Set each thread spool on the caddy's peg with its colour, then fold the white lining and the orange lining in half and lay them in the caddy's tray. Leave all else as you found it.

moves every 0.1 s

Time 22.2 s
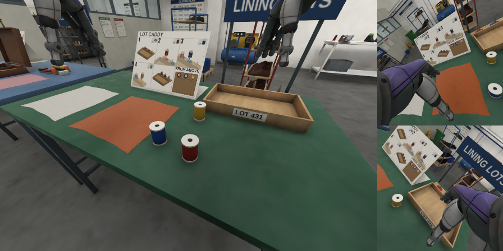C537 R549511333500600500508500600096t515488623i521606624m504606625r487607622e597503269 L444509326500600500492500400096t515512623i521394624m504394625r487393622e393508269

hold
R494503496t500506501i500494501m500494500r500494500
R485507491t500511501i500489501m500488500r500488500
R475512484t500511501i500488501m500488500r500488500
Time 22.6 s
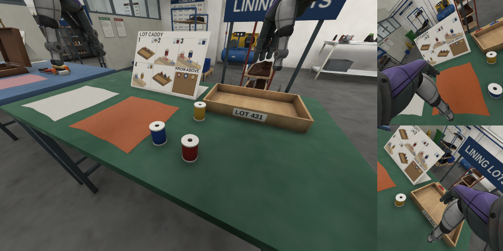C537 R546513331500600500508500600092t515493624i521599625m504601625r488601622e597503270 L444509326500600500492500400096t515512623i521394624m504394625r487393622e393508269

R466517479t500512500i500488500m500488500r500488500
R460520475t500502500i500499500m500499500r500494500
R460519475t500512501i500495501m500497500r500494500
R459520474t500503500i500498500m500497500r500498500
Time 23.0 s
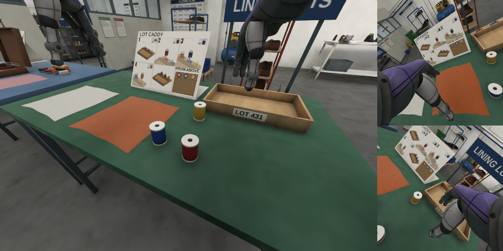C537 R529521320500600501508499600071t515505625i521590626m504592625r488589622e593504273 L444509326500600500492500400096t515512623i521394624m504394625r487393622e393508269

R459520474t500504500m500495500r500497500
R459520475t500500499m500495500
R459520475t500503500m500499500
R462522476t501517499i500492500m500495500
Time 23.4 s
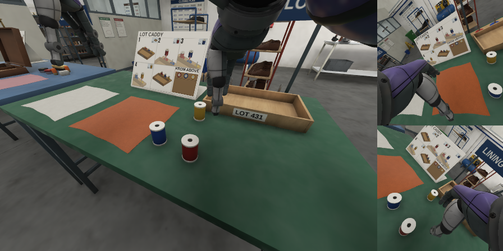C537 R514528311500600500508499600065t515508624i521588626m504587625r488587622e584503279 L444509326500600500492500400096t515512623i521394624m504394625r487393622e393508269

R465527478t500499500i500498500m500499500e474500513
R474528484t500496500e480502510
R487525491
R496517497
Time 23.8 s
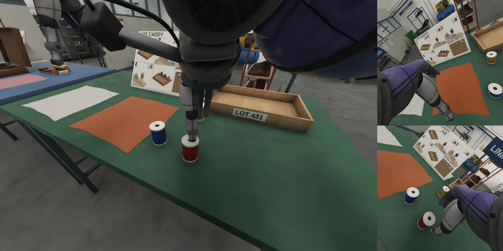C537 R504539304500600500508500600062t515508625i521586626m504586625r488587622e576504283 L444509326500600500492500400096t515512623i521394624m504394625r487393622e394508269

hold
hold
hold
R500501500
R500509501
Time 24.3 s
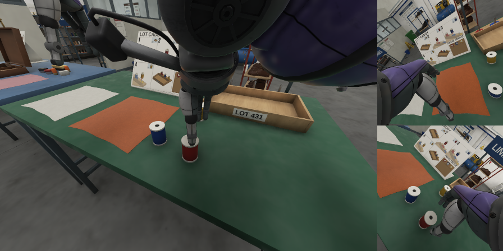C537 R503541304500600500508500600063t515507625i521586626m504586625r488587622e576505283 L444509326500600500492500400096t515512623i521394624m504394625r487393622e393508269

R500518502
R501523502
R501524501e502504500
R500522500e502497498
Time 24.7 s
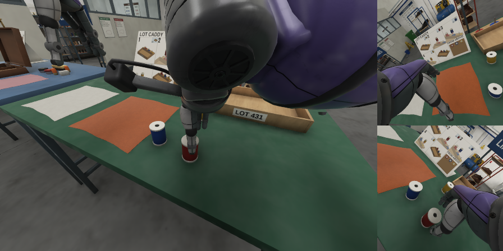C537 R503548305500600500508500600064t515507625i521586626m504586625r488587622e577508284 L444509326500600500492500400096t515512623i521394624m504394625r487393622e393508269

R500518500
R500510500
hold
hold
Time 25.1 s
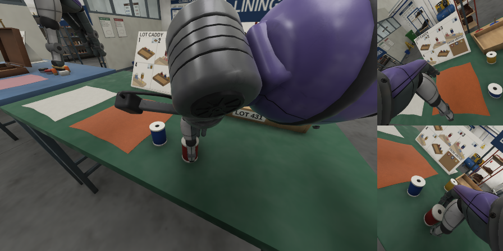C537 R503555305500600500508500600064t515507625i521586626m504586625r488587622e577509284 L444510326500600500492500400096t515512623i521394624m504394625r487393622e393508269

Rt500502500i500498500m500497500r500497500
R500500500t500504500i500496500m500495500r500495500
Rm500495500r500495500
Rt500504500i500496500m500495500r500495500
Rt500504500i500495500m500495500r500495500
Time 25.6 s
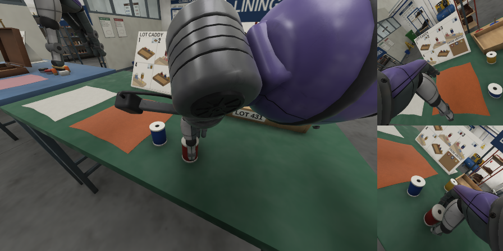C537 R503555305500600500508500600055t515511625i521582626m504581625r488582622e577509284 L444510326500600500492500400096t515512623i521394624m504394625r487393622e393508269

Rt500504500i500495500m500495500r500495500
Rt500504500i500495500m500495500r500495500
Rt500504500i500494500m500495500r500495500
Rt500504500i500494500m500495500r500495500
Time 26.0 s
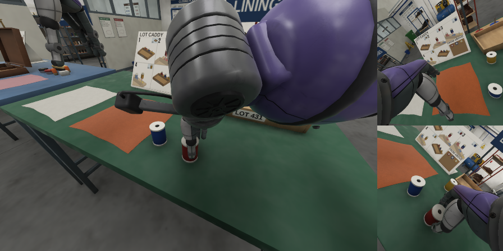C537 R503555305500600500508500600046t515515625i521577626m504575625r488576622e577509284 L444510326500600500492500400096t515512623i521394624m504394625r487393622e393508269

Rt500504500i500494500m500495500r500495500
Rt500505500i500494500m500495500r500495500
Rt500501500i500497500m500495500r500495500
Ri500499500m500495500r500495500
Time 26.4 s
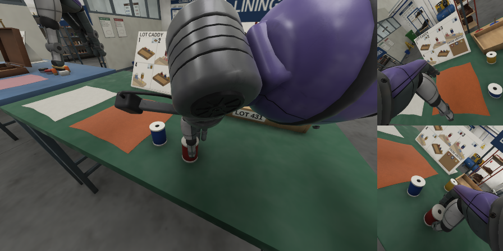C537 R503555305500600500508500600037t515518625i521571626m504569625r488570622e577509284 L444510326500600500492500400096t515512623i521394624m504394625r487393622e393508269

Rm500495500r500495500
Rm500495500r500495500
Rm500495500r500495500
Rt500505499i500496499m500499499r500496500
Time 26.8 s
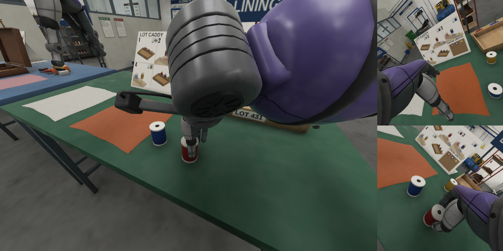C537 R503555305500600500508500600035t515517625i521571626m504563626r488563622e577509284 L444510326500600500492500400096t515512623i521394624m504394625r487393622e393508269

Rt500510499i500494499m500499499
Rt500511499i500494499
Rt501511498i500493498m500498499
Rt501512498i500492498m500497499
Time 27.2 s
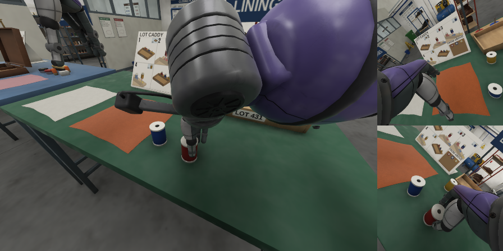C537 R503555305500600500508500600032t515520625i521570626m504564625r488561622e577509284 L444510326500600500492500400096t515512623i521394624m504394625r487393622e393508269

Rt501512498i499491498
hold
R500498500
R500487500i500491498
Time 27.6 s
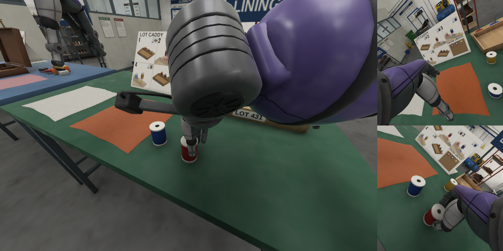C537 R503555305500600500508500600031t515520624i521570626m504563625r488561622e577509284 L444510326500600500492500400096t515512623i521394624m504394625r487393622e393508269

R501473501
R507460504
R516456509500501500500
R530465517500502500500t502513498
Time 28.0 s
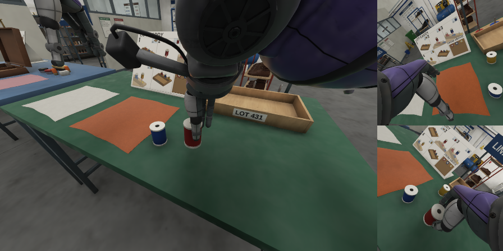C537 R505543306500600500508500600031t515520624i521570626m504563625r488561622e580503281 L444510326500600500492500400096t515512623i521394624m504394625r487393622e393508269

R540479524500504500500t502515497i499490498m500497499
R546490528500504500500t502516496i499489497
R548494529500504500500t502517496i499488497m500496498
R549496528500504500500
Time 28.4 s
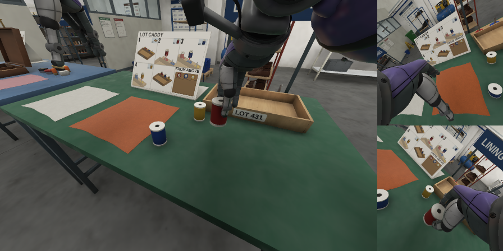C537 R524534317500600500513500599030t515521624i521570626m504563625r488561622e592505275 L444510326500600500492500400096t515512623i521394624m504394625r487393622e393508269

R548496528500504500500
R548496529500503500500e521507484
R547497528500503499500e518505485
R547496527501504499500
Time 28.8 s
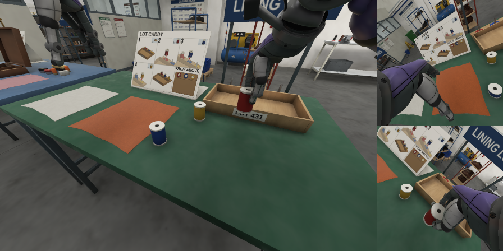C537 R544533329500600499518501598030t516521624i521570626m504563624r488561622e601509268 L444510326500600500492500400096t515512623i521394624m504394625r487393622e393508269

R548496528501504500500
R548497528500504500500
R548496529500503500500
R547496528501503500500
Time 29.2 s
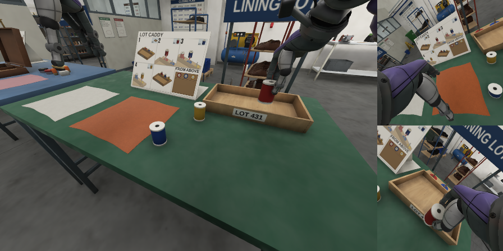C537 R564531341500600499523501597030t516521624i521570626m504563624r488561622e605511265 L444510326500600500492500400096t515512623i521394624m504394625r487393622e393508269

R548496528501504500500
R548496528501504499500
R548496529500504499500
R546496528500503500500t500516497i500487497
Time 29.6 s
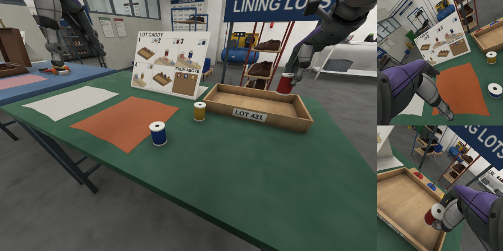C537 R581530351500600500528500596030t516521624i521570626m504563624r488561622e604512266 L444510326500600500492500400096t515512623i521394624m504394625r487393622e393508269

R544497527501503500500
R537497522501503499500
R526498516
R512498508501501499500
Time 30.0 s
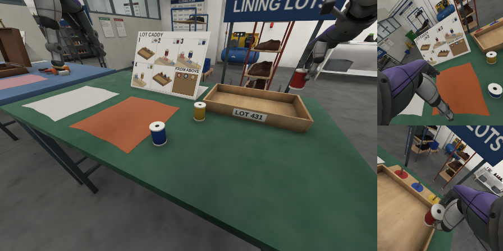C537 R599529361500600499532501595030t514521624i521570626m504563624r488561622e599511271 L444510326500600500492500400096t515512623i521394624m504394625r487393622e393508269

R504499503
Rt502511498i499491498m501499500
hold
hold
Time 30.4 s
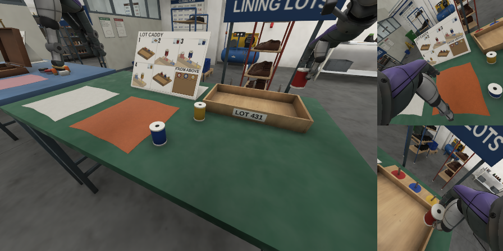C537 R601528362500600500532500595031t514521624i521570626m504563625r488561622e599511271 L444510326500600500492500400096t515512623i521394624m504394625r487393622e393508269

hold
B504501502
B514503510
B529507520
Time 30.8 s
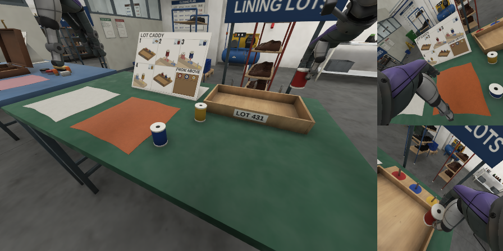C537 R601528362500600500532500595031t515521624i521570626m504563625r488561622e599511273 L444510326500600500492500400096t515512623i521394624m504394625r487393622e393508270

B544511529
B554515536
B557516538
B555515537
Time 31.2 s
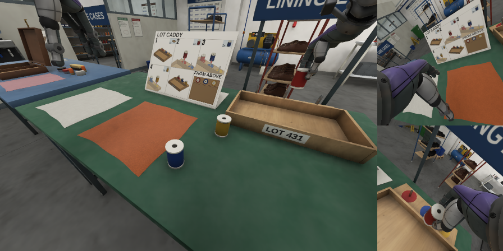C537 R600529362500600500532500595031t515521624i521570626m504563625r488561622e599511271 L444510326500600500492500400096t515512623i521394624m504394625r487393622e393508269

B548512532
B536509525
B521505514
hold
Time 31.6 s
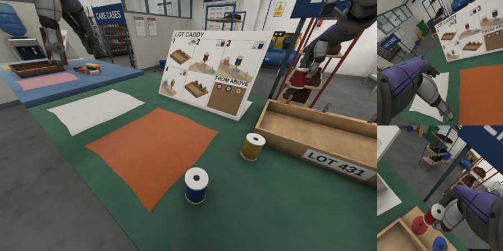C537 R600529362500600500532500595031t515521624i521570626m504563625r488561622e599510271 L444510326500600500492500400096t515512623i521394624m504394625r487393622e393508268

hold
hold
hold
hold
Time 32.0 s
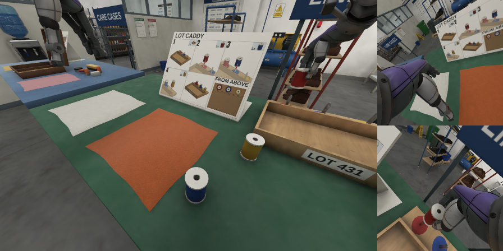C537 R600528362500600500532500595031t515521624i521570626m504563625r488561622e599511271 L444510326500600500492500400096t515512623i521394624m504394625r487393622e393508269

hold
hold
R500508499501500501500
R500515498501500502500
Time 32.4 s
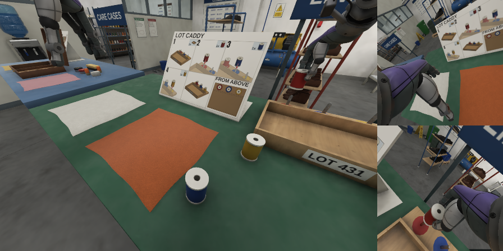C537 R600531362500600501532499595031t515521624i521570626m504563625r488561622e600511270 L444510326500600500492500400096t515512623i521394624m504394625r487393622e394508269

R501517498501500502500
R500513499
R500512499500500501500
R499512500
